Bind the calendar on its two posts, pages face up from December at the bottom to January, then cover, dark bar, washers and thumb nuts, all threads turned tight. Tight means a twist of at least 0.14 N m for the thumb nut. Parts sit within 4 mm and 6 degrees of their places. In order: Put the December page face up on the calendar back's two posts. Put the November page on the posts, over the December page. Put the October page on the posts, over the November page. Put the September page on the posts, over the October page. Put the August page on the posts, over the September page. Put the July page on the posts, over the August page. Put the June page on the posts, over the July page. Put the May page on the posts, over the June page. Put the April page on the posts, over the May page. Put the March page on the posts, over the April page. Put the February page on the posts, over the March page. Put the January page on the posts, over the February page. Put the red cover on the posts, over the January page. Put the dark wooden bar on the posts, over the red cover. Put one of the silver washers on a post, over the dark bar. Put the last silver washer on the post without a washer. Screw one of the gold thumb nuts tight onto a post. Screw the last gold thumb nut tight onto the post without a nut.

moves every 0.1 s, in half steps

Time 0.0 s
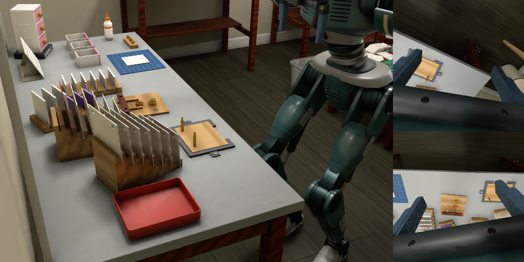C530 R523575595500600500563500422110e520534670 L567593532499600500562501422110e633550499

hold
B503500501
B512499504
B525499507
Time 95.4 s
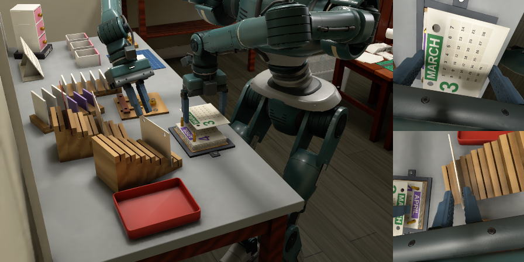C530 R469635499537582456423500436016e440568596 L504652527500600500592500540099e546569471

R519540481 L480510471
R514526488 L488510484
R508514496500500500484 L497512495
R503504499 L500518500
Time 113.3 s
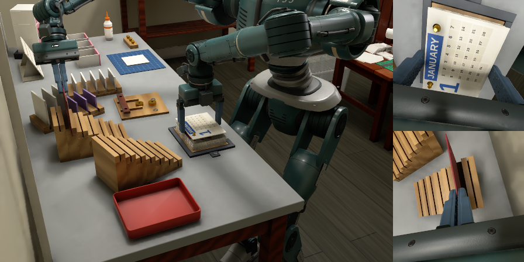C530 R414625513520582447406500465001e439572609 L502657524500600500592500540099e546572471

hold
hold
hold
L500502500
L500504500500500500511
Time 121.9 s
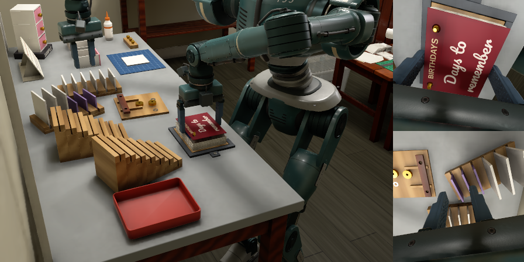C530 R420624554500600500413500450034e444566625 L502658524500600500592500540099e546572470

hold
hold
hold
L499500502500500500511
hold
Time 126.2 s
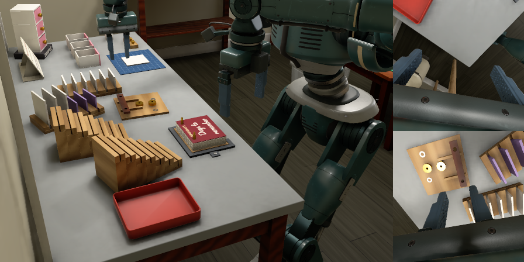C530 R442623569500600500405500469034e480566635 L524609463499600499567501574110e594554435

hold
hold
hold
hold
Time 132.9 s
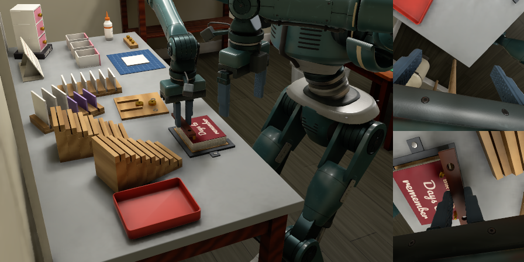C530 R492650515500600500409500459019e472568582 L524609463500600499567501574110e593554436

R512504521
R517506526
R516506524502502501500
R508508515
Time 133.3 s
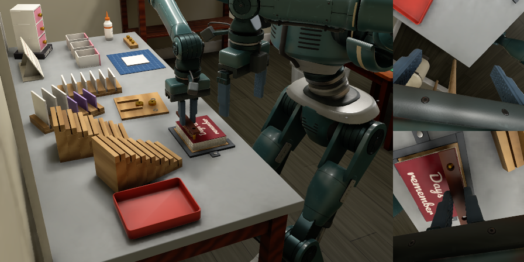C530 R495651520500600501408500460019e471568585 L524609463500600499567501574110e593554436

R502512507
R499518502
R500520500
R500518500
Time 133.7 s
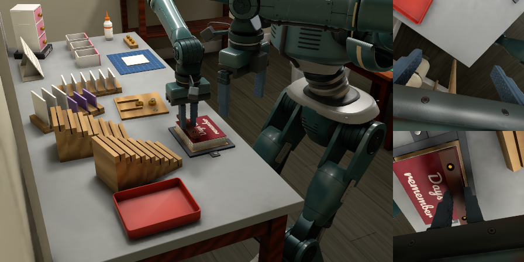C530 R495655520500600501408500460019e471569584 L524609463500600499567501574110e593554436

R500512500
hold
hold
hold
R500506500
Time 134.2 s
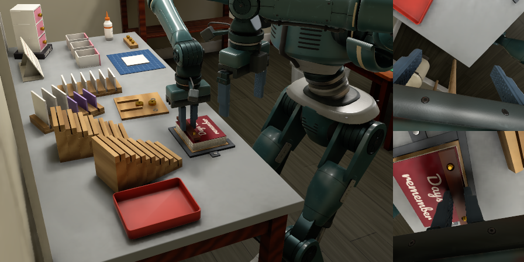C530 R495656520500600501408500460019e471570584 L524609463500600499567501574110e593554436

R500510500
R500510500
R500504500500498500519
hold
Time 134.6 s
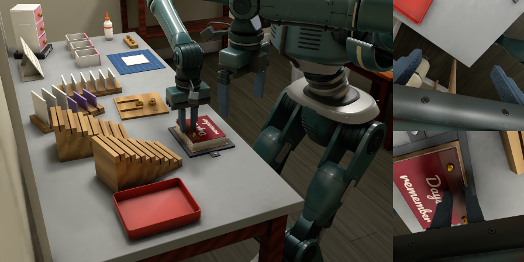C530 R495658520500600501408500460020e471571584 L524609463500600499567501574110e593554436

hold
hold
R500496500
R499480502
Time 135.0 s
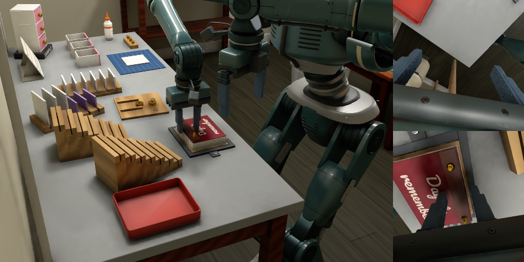C530 R495657520500600501409500460038e471571584 L524609463500600499567501574110e593554436

R496460507500498500488
R481438528500488500500
R468424551500478500500
R458420567500472500500
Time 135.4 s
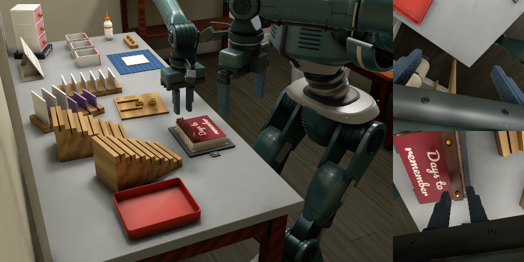C530 R491644527499600500413500450026e471566593 L524609463500600499567501574110e593554436

R457424571501470498500e509470599
R455444570501468498500
R455466572501468498500
R453496578502470501500
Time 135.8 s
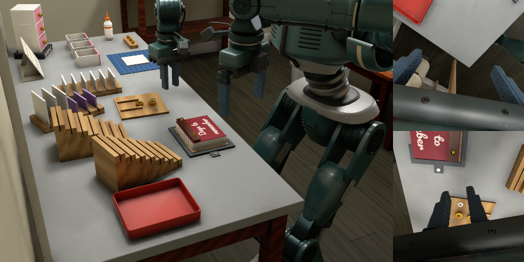C530 R481633542500600500427500432026e473563614 L524609463500600499567501574110e594554436

R451520577502470501500
R450546579501470498500
R451564577501470498500e520538571
R461580565502470501500
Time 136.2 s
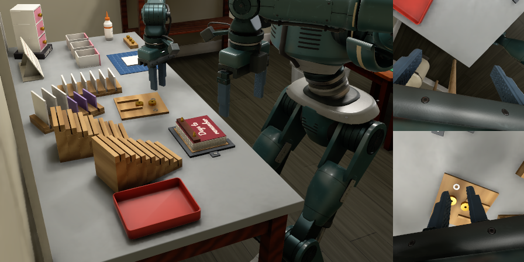C530 R471644558501600500443500418026e476570630 L524609464500600499567501574110e594554436

R471584546501470503500
R487568523500478500500
R495546509500486500500
R498522499
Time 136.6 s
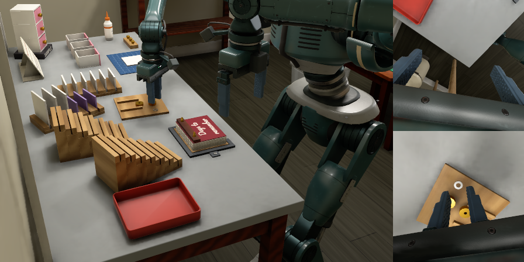C530 R468656563500600500455500411026e477576633 L524609463500600499567501574110e594554436

hold
hold
hold
R502516501
R502532501
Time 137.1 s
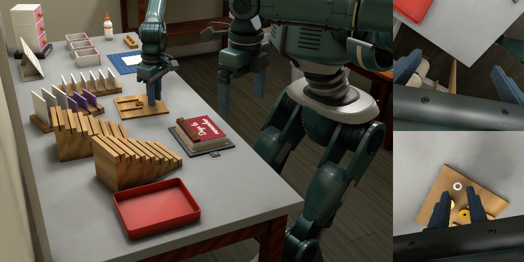C530 R468657562500600500455500411026e477576633 L524609463500600499567501574110e593554436

R501538503
R499530502e497518497
R499520502e499516502
R500510500
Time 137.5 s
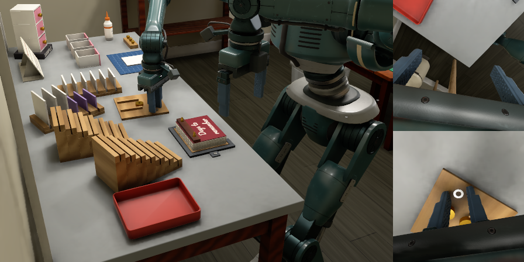C530 R468664563500600500455500411026e476580632 L524609463500600499567501574110e593554436

hold
R500504500500500500481
hold
hold
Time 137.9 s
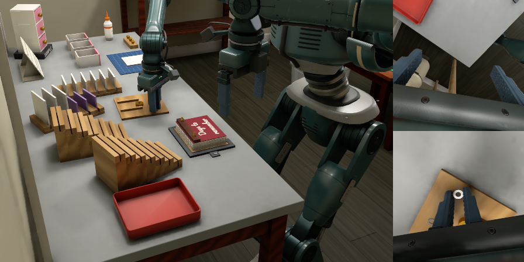C530 R468664562500600499455499411014e476580632 L524609463500600499567501574110e594554436

hold
hold
hold
R500486500
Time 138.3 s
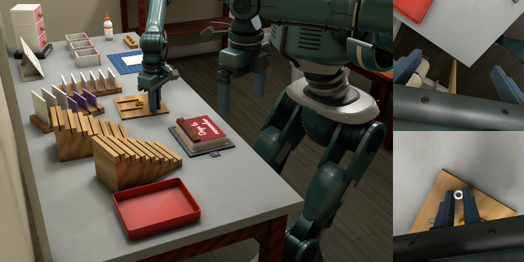C530 R468664562500600499455499411014e476580632 L524609463500600499567501574110e593554436

R500466500501498498500
R500432500500490500500
R500406500500484500500
R501390498500480500500
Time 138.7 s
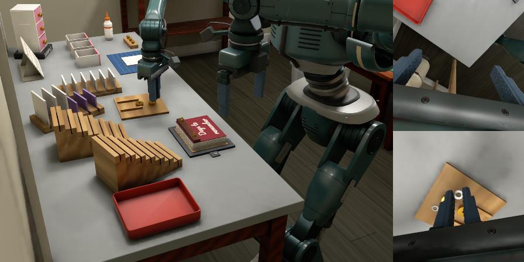C530 R468652562500600499461499408014e478577635 L524609463500600499567501574110e593554436

R501390496501478498500
R507404490501476498500e504466499
R512422481500476500500
R521450465502476501500
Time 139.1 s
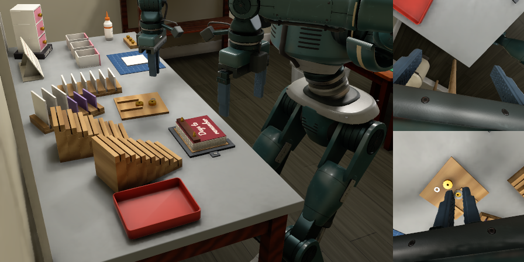C530 R469631560500600499477499403014e479571636 L524608463500600499567501574110e593554436

R530478451502476501500
R537510436500476500500
R544532426498476499500
R549548417498476499500e472494408
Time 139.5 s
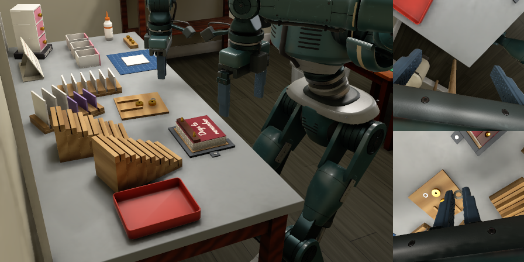C530 R477632548500600500494500400014e474567623 L524609463500600499567501574110e593554436

R552556413500476500500
R548564421500476500500
R542566433498478499500
R524560462498482499500
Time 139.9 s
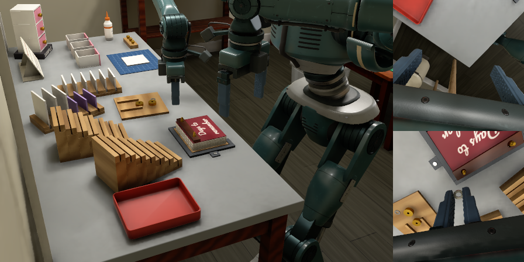C530 R487644532500600501511501401014e470570603 L524609463500600499567501574110e593554436

R509546486500488500500
R500528500
hold
hold
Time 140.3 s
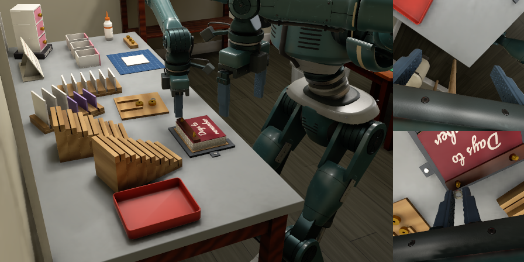C530 R488651530500600500516500401014e469573599 L524609463500600499567501574110e593554436

hold
hold
R509502499
R517506499
R515510500
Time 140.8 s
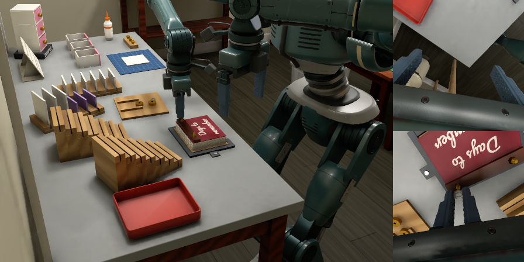C530 R490651530500600500516500401014e469573599 L524609463500600499567501574110e593554436

R506512502
R500516500
R500518500
R500516500
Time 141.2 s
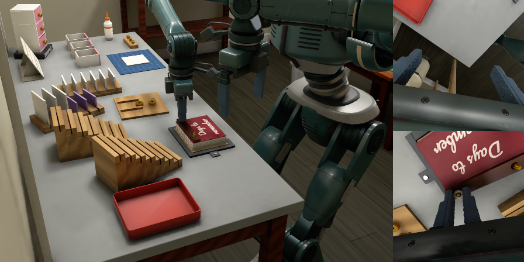C530 R491654530500600501516501401014e469575598 L524609463500600499567501574110e593554436

R500510500
hold
hold
hold
R500500500498500499516
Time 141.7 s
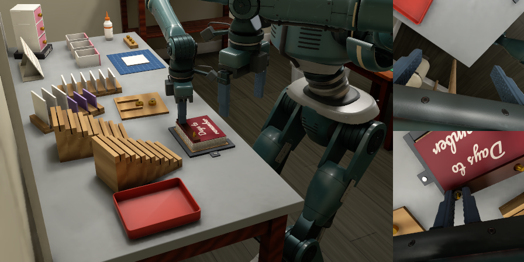C530 R491656530500600501516500401014e469575598 L524609463500600499567501574110e593554436

hold
R500500500500500500500
Re501490498
hold
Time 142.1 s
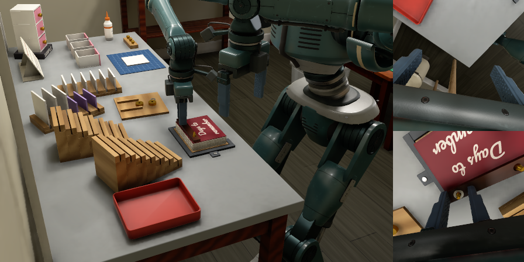C530 R491656530500600500516500401030e469575598 L524609463500600499567501574110e593554436

hold
R499490502
R499470502500502500500
R495442509500510500496
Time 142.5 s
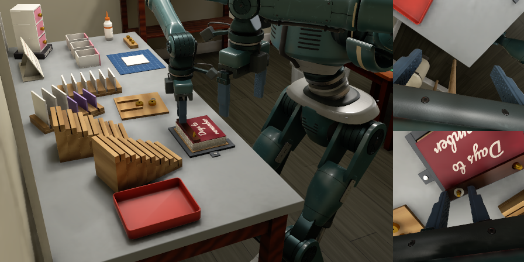C530 R491653530500600500516500401030e469573599 L524609463500600499567501574110e594554436

R489416522500524500500
R482408536500534500500
R478416545500540500500
R473444554500540500500
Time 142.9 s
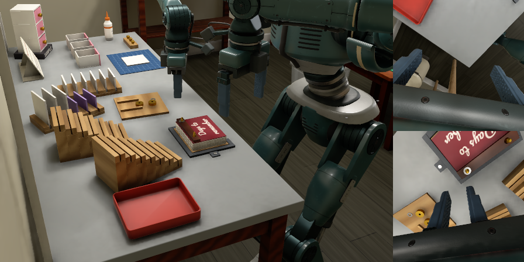C530 R487636537500600500494500400026e471566610 L524609463500600499567501574110e594554436

R465474565500542500500e518496579
R461508578500540500500e521514582
R456530587502540501500e525528589
R455542593503540499500e530538591
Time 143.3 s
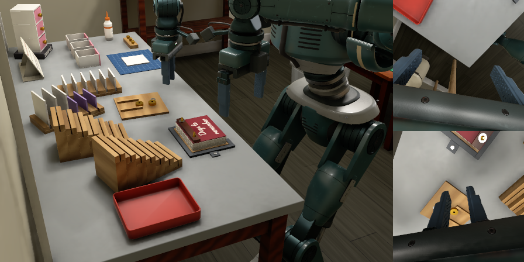C530 R481634550500600499469499405026e476569627 L524609463500600499567501574110e594554436

R454546595500540500500e538542587
R455548593500540500500e543540584
R455550591502540501500
R461558580502540501500
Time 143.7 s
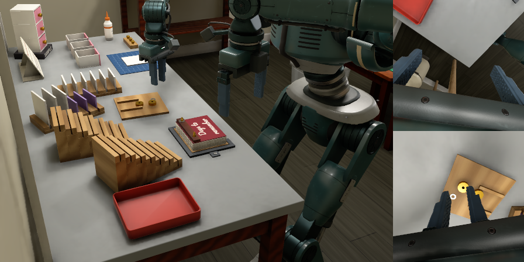C530 R470645571500600499440500420026e484577645 L524609463500600499567501574110e594554436

R470570564502538501500
R479562540500530500500
R490538520500516500500
R496516505499506502500
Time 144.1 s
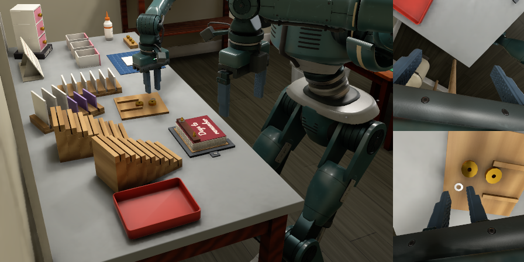C530 R465656581501600500424500434026e488582650 L524609463500600499567501574110e594554436

hold
hold
hold
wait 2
R498498499
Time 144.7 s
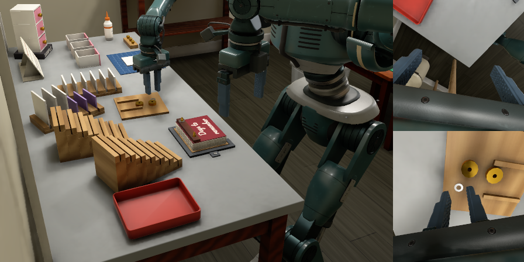C530 R465657581500600499424500435026e488582650 L524609463500600499567501574110e593554436

hold
hold
hold
R499516502
R499532502
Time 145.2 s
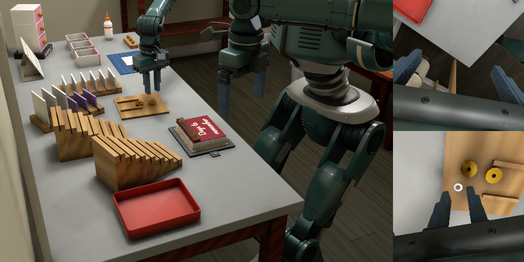C530 R465657581500600499424500435026e488582650 L524609463500600499567501574110e593554436

R499538502
R499528502
R499516502
R500508500
